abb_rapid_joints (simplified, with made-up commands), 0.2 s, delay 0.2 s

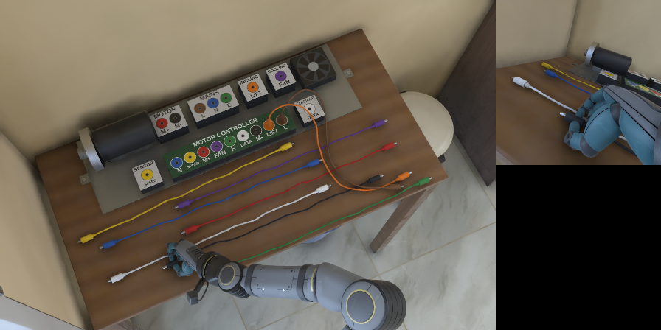R joints 58 59 62 125 14 -17 -39, 498 111 3, 9 51 -86, 99 5 13, 2, tips 15 28 90, 15 48 91, 6 36 58. Torso joints 493. Base. Camera 153 65 1424, 32 -14 -94, -41 -91 -1
MoveAbsJ [58.4,59.5,61.6,125.5,14.1,-17.0,-39.0], v10, fine, tool0;
g_MoveTo 1.6;
Set_thumb [15.3,28.0,89.7];
Set_index [15.3,48.1,91.1];
Set_middle [5.5,36.4,57.6];
Set_torso [492.6];
Set_base [0.0,0.0,0.0];

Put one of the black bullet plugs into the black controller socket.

MoveAbsJ [51.7,34.3,57.8,121.5,24.8,-5.8,-37.5], v600, fine, tool0;
g_MoveTo 0.0;
Set_thumb [15.4,31.9,87.7];
Set_index [16.4,44.0,89.1];
Set_middle [5.5,36.4,54.3];
Set_base [0.1,-0.1,0.0];
